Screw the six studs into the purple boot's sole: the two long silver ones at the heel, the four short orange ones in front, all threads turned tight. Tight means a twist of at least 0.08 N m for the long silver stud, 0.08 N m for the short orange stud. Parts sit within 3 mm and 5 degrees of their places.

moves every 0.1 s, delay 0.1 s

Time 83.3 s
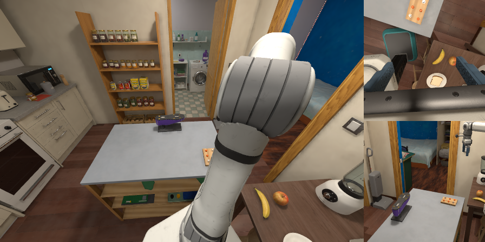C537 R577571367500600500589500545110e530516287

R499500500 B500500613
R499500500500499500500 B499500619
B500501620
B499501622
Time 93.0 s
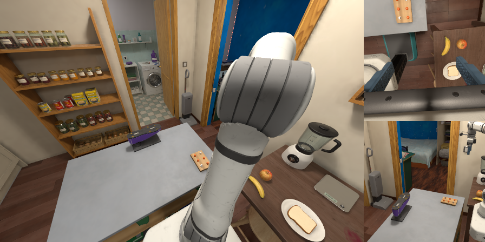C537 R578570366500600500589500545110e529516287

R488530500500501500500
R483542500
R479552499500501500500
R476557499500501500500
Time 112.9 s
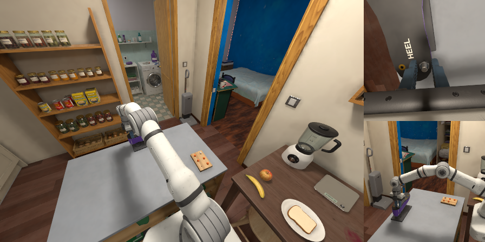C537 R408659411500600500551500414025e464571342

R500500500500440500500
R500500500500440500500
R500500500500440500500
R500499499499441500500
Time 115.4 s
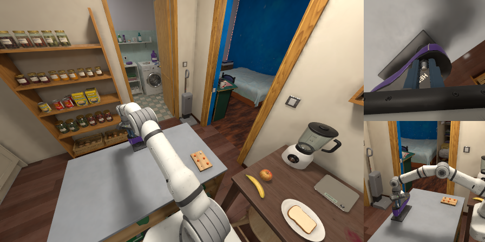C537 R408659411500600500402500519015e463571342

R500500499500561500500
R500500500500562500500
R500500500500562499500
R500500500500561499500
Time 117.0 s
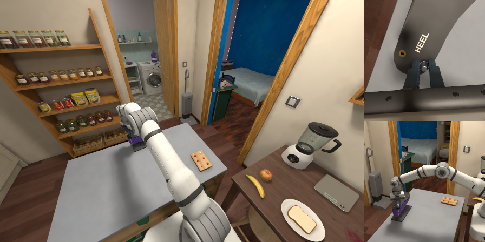C537 R408659411500600500581500442015e464571342

R501500500500561499500
R501500500500561499500
R501500500500561499500
R501500500500559499500
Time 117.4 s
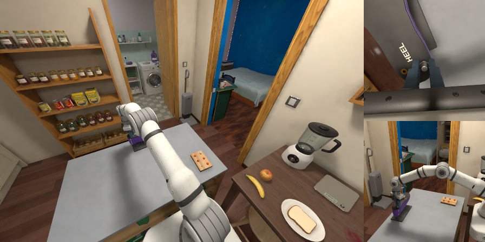C537 R408659411500600500506500400015e464571342

R501500500500549499500
R501500500500536499500
R501500500500523500500
R501500500501514500510
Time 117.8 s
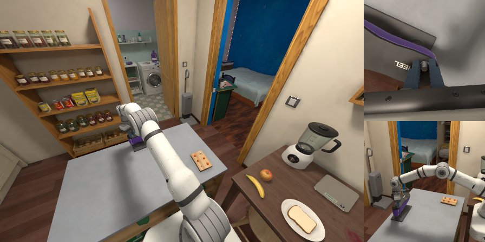C537 R408659411500600500445499417015e464571343

R501500500500507499500
hold
R500499500500500500500
R500499499501496500500
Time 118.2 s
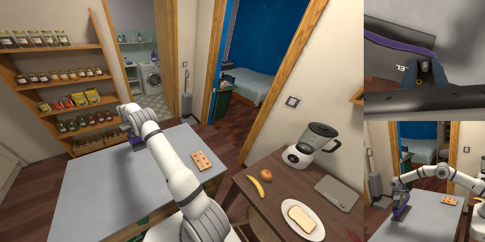C537 R408659411500600499437500422025e463572342

R500499499500476500500
R500500500500454500500
R500500500500443501500
R500499499500440501500
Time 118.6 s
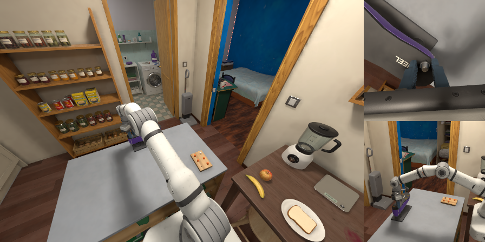C537 R408659411500600500477500403025e464571342

R500499500500440500500
R500500500500440500500
R500500500499441500500
R500499500499441500500
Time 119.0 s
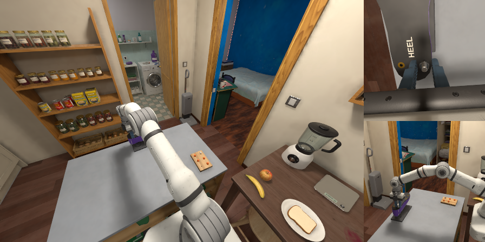C537 R408659411500600500560500420025e464571342

R500500500500440500500
R500501500500440500500
R500500499500441500500
R500499500500441500500
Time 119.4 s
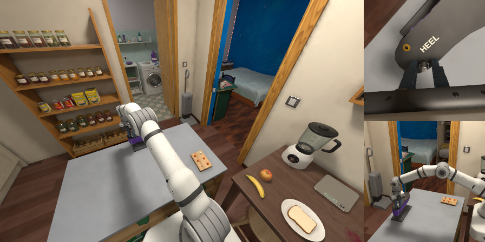C537 R408659411500600500600500494025e463571342

R500499500500440500500
R500500500499440500500
R500500500499441500500
R501500500500441501500
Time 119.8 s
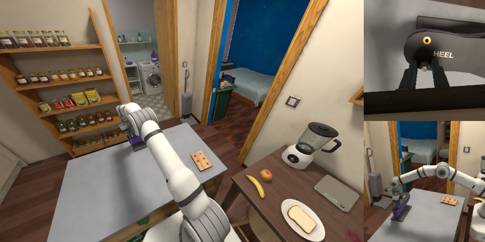C537 R408659411500600500568500573025e463571342

R501499499500440501500
R500499499500440500500
R499500500500441500500
R500500500500441500500
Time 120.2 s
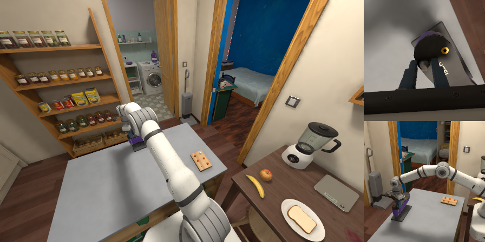C537 R408659411500600500488500599025e464571342

R501500500500440500500
R501499500500440500500
R500500500500441500500
R500500500500445500475
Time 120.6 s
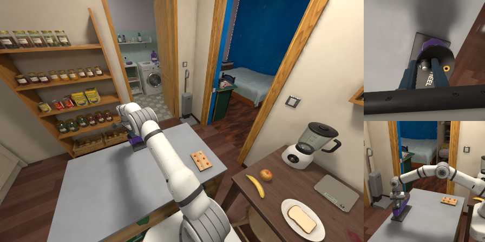C537 R408659411500600500416500555025e464571342

R500500499500465500500
R500499499500486500500
hold
hold
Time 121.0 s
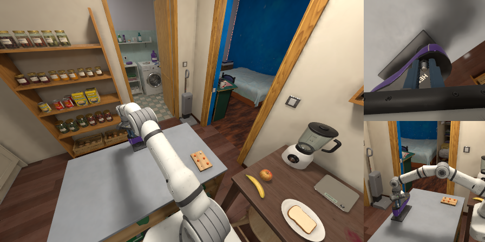C537 R408659411500600500401500515015e464571342

hold
hold
hold
hold
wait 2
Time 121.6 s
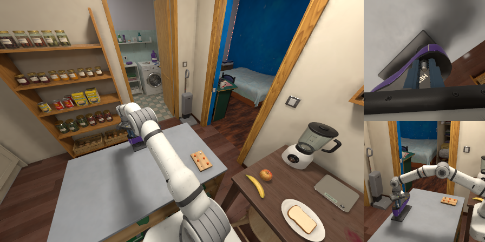C537 R408659411500600500401500515015e464571342

R501498499
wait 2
R501498499500525500500
R501498499500550500500
R501498499500561500500
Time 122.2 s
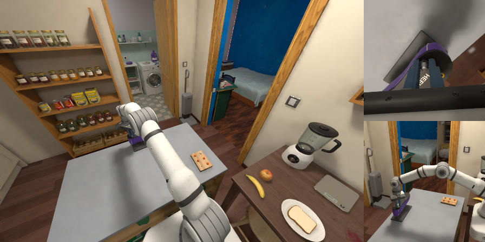C537 R408659411500600500408500538015e464571342

R501498499500562500500
R501498499500562500500
R501498499500562500500
R501498499500562500500
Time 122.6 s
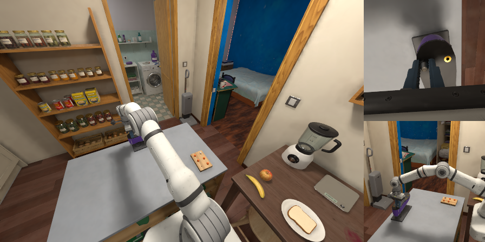C537 R408659411500600500472500596015e464571342

R501498500500562500500
R501498500500562500500
R501498500500562500500
R501498500500561499500
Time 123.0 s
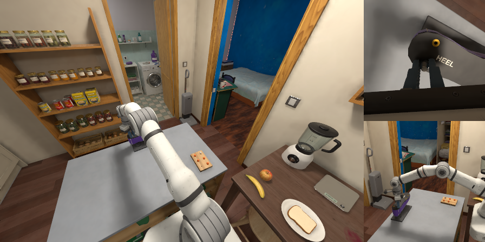C537 R408659411500600500558500582015e464571342

R501498500500561499500
R501498500500561500500
R501498500500562500500
R501499500500562500500
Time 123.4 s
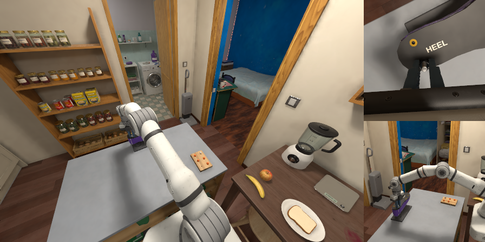C537 R408659411500600500600500506015e464571342

R501499500500561500500
R501498500500561499500
R501498500500561499500
R501498500501561499500
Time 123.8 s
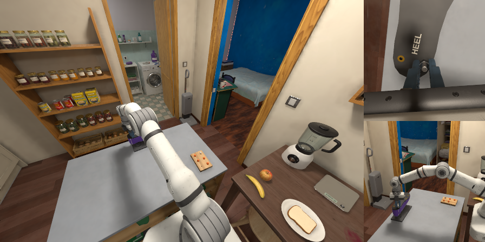C537 R408659411500600500567500425015e464571342

R501499500501562499500
R501499500500562500500
R501498500500559500500
R501499499500548499500
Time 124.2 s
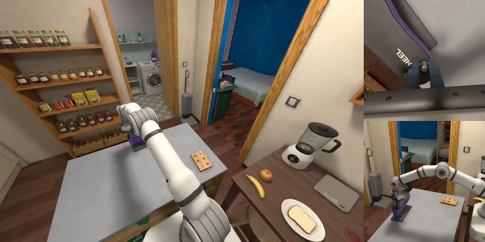C537 R408659411500600500483500401015e464571342

R501499499500535499500
R501499499500523499500
R501499499500514499510
R501498499500507500500
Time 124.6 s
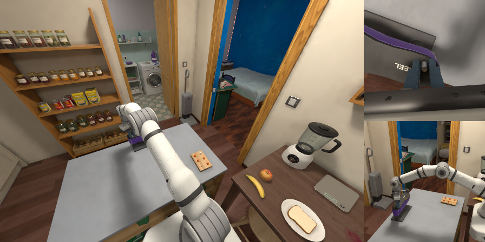C537 R408659411500600500440500420015e464571342

hold
R501499500
R500500500500496499500
R500500500500477499500
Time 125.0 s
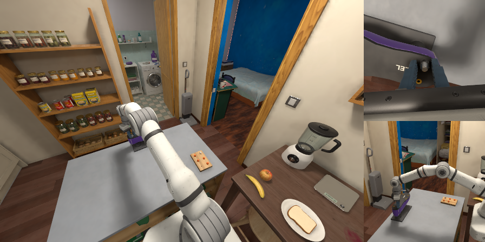C537 R408659411500600500438500422025e464571342

R500500499500456500500
R501500499500445501500
R500500500500443501500
R500499500500443500500
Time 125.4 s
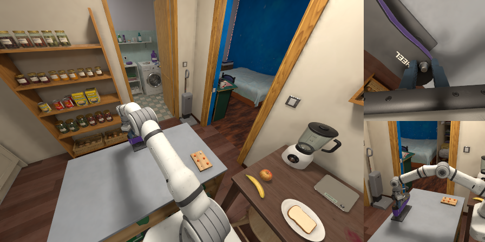C537 R409659411500600500496500400025e464571342

R500499500500443500500
R500500500500442500500
R500500500500442500500
R500500500499443500500
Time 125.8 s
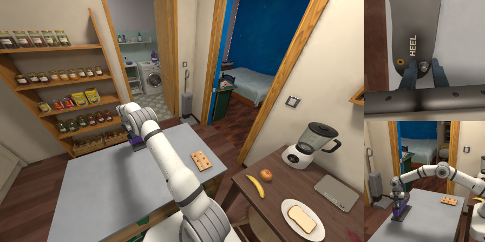C537 R408659411500600500572500431025e464571342

R500499500499443500500
R500500500500443500500
R500500499500443501500
R500500499500443500500
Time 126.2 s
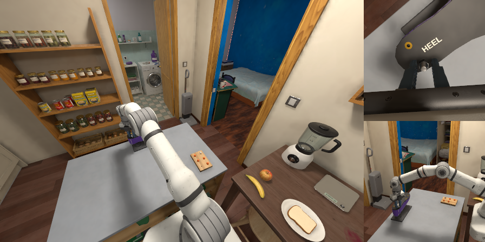C537 R408659411500600500600500507025e464571342

R501499500500443500500
R500499500500443500500
R500499500500443500500
R500500500500443500500
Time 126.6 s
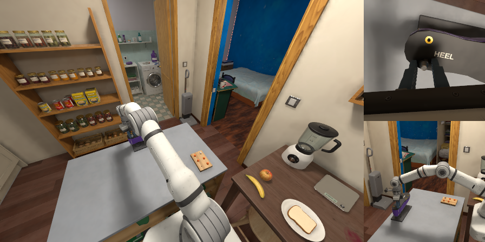C537 R408659411500600500562500579025e464570342

R500500500499443500500
R500500500499443500500
R500500500500447500475
R501500499500466500500
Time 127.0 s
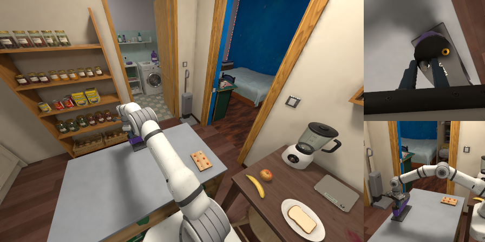C537 R408659411500600500484500599025e464571342

R501499499500487500500
hold
R500499499
hold
hold
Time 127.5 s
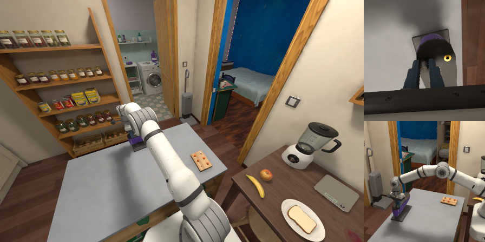C537 R408659411500600500464500593015e464571342

R500499499500523500500
R500499499500546500500
R500499499500556500500
R500499500500556500500
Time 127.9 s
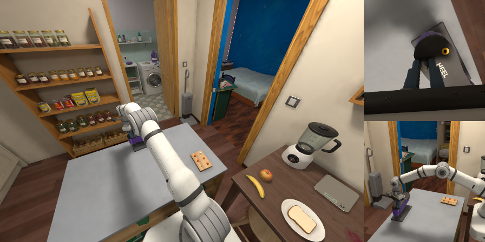C537 R408659411500600500506500600015e464571342

R500499500500556500500
R500499500500556500500
R500499500501556499500
R501499500501557499500
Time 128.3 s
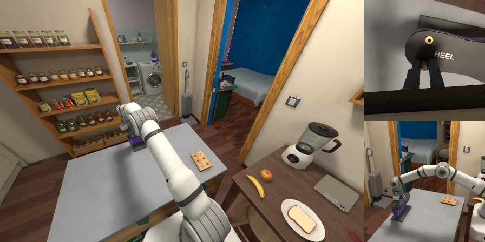C537 R408659411500600500577500564015e464571342

R501499500500557500500
R501499500500556500500
R501499501500556500500
R501499501500557500500
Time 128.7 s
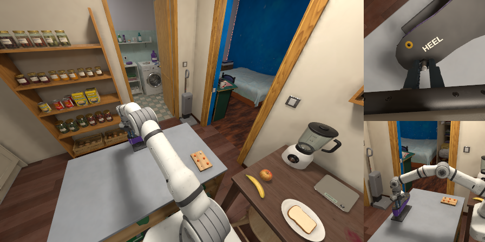C537 R408659411500600500599500487015e464571342

R502499501500557499500
R502499500500556499500
R502499500501556499500
R502499500500556499500
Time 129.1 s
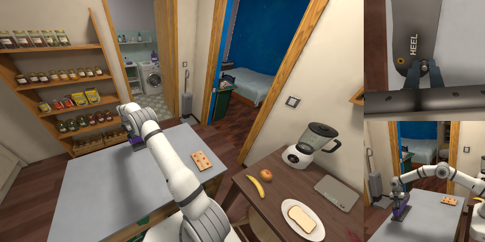C537 R408659411500600500557500418015e464571342

R502499500500550499500
R502499500500543499500
R502499500500536499500
R502499500500530499500
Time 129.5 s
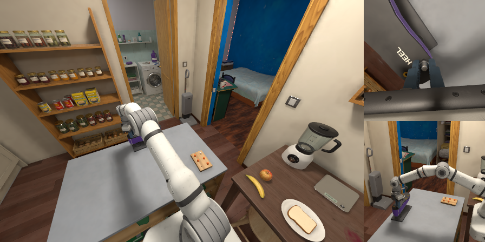C537 R408659411500600500491500400015e464571342

R502499499500523499500
R502499499500516499500
R502499499500509499500
hold
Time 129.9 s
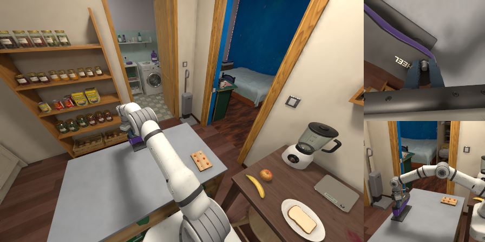C537 R408659411500600500463500407015e464571342

R502499499500501500500
hold
hold
R501499499500500500500
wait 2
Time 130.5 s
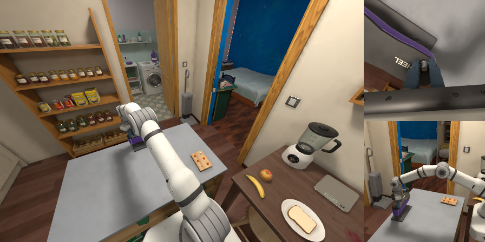C537 R408659411500600500462500408015e464571342

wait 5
R500499500500500500510
hold
hold
hold
R501500499
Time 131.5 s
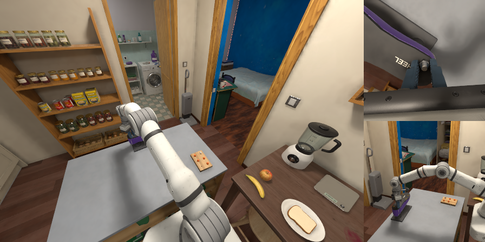C537 R408659411500600501462500407024e463571342

hold
hold
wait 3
R499500500
R499500500499501500500
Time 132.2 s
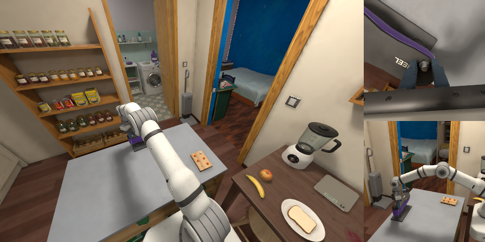C537 R408659411500600500462500408025e464571342

hold
R501500500500500500500
hold
R500498500
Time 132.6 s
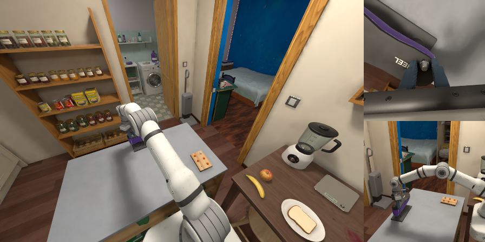C537 R408659411500600500461500408025e463571342

R500491500
R503482499500499500500
R511476497500493500500
R521475496500486500500
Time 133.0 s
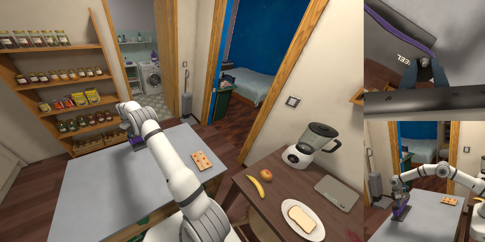C537 R409654411500600500463500407025e464569342

R538482494500480500500
R552490491500476500500
R561498488500474500500
R564503487500474500500
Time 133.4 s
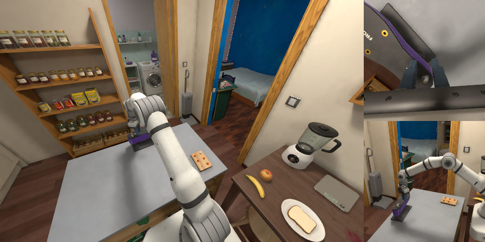C537 R426648408500600501493500400025e473556338

R564507487499474499500
R564509488499474499500
R564512488500474500500
R564514488500474500500
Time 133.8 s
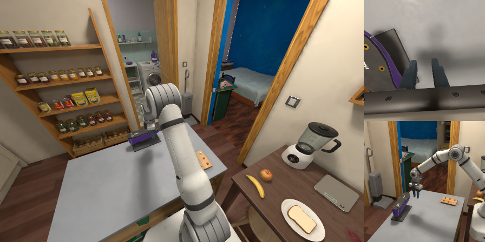C537 R454652403500600500531500405025e487543334

R563515488500474500500
R562516488500474499500
R562517488500474499500
R562518488500474500500
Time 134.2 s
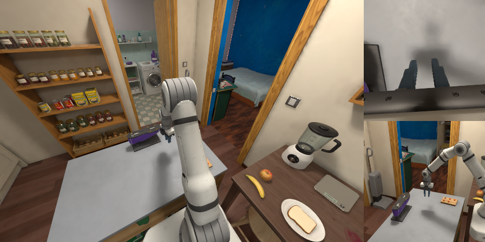C537 R480659398500600501564501423025e500537332

R561520488500474500500
R561522489500473499500
R560524489500473499500
R557526489500474500500
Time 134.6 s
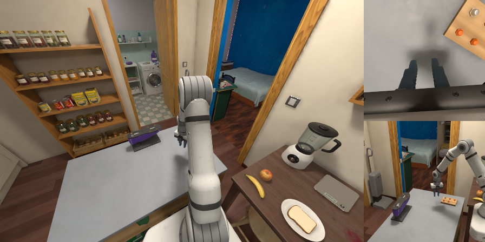C537 R507668393499600501588501453025e512537334

R549527490500476500500
R538526492500479499500
R524522496500484499500
R512516498500490499500
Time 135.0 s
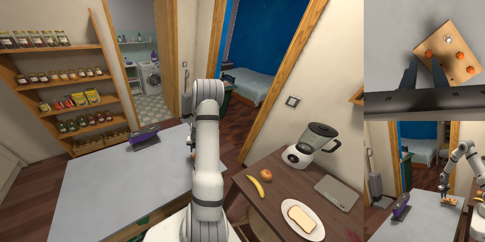C537 R526679390499600501599501485025e523541340

R505509499500495499500
hold
R500500500500500500500
hold
